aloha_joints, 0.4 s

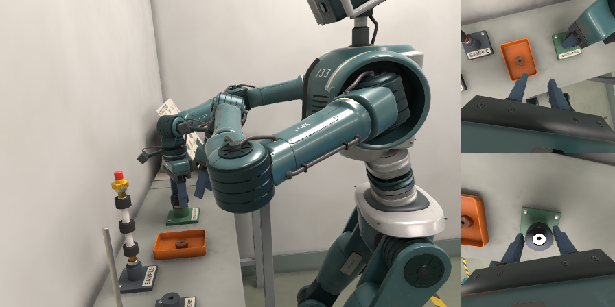R joints 81 13 -90 76 -98 85 -148, 510 -22 59, 1 1 -100, 51 -86 0, 58. L joints 74 42 -75 129 -117 91 63, 407 104 136, 36 -13 -93, -33 -94 0, 42. Torso joints 412. Base. Camera 235 903 441, 12 -96 -26, -99 -11 -8
[1.290, 0.736, -1.302, 2.249, -2.034, 1.584, 1.100, 0.38, 1.422, 0.232, -1.576, 1.321, -1.704, 1.483, -2.587, 0.53, 0.412, 0.000, 0.000, 0.000]

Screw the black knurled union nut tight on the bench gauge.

[1.290, 0.738, -1.302, 2.250, -2.033, 1.583, 1.100, 0.38, 1.422, 0.232, -1.576, 1.323, -1.705, 1.483, -2.587, 0.12, 0.412, 0.000, 0.000, 0.000]
